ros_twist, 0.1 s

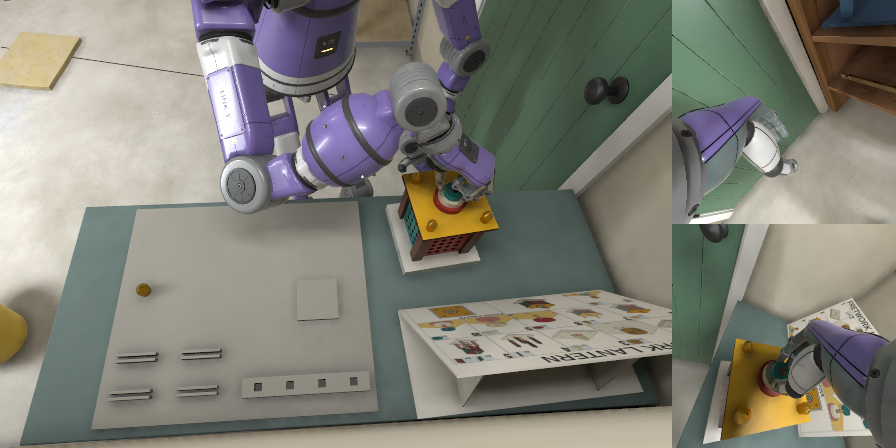R 446 60 1011, 1 1 -100, 67 75 2, 25, tips 15 26 124, 24 66 125, 6 67 125, -10 43 56. L 168 302 471, -5 -6 -100, -64 -77 8, 40, tips 15 -19 124, 21 -74 125, 4 -74 125, -12 -75 122. Base. Camera 682 -299 1572, -41 22 -89, 43 90 2

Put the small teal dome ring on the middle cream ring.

right_twist: {linear: {x: 0.000, y: 0.000, z: 0.000}, angular: {x: 0.00, y: 0.00, z: 0.00}}
right_gripper: {position: 0.011}
right_thumb: {thumb_x: -0.001, thumb_y: -0.035, thumb_z: 0.009}
right_index: {index_x: 0.002, index_y: 0.010, index_z: 0.001}
right_middle: {middle_x: 0.000, middle_y: 0.000, middle_z: 0.000}
right_ring: {ring_x: 0.000, ring_y: 0.000, ring_z: 0.000}
left_twist: {linear: {x: 0.000, y: 0.000, z: 0.000}, angular: {x: 0.00, y: 0.00, z: 0.00}}
left_gripper: {position: 0.040}
left_thumb: {thumb_x: 0.000, thumb_y: 0.000, thumb_z: 0.000}
left_index: {index_x: 0.000, index_y: 0.000, index_z: 0.000}
left_middle: {middle_x: 0.000, middle_y: 0.000, middle_z: 0.000}
left_ring: {ring_x: 0.000, ring_y: 0.000, ring_z: 0.000}
cmd_vel: {linear: {x: 0.000, y: 0.000}, angular: {z: 0.00}}
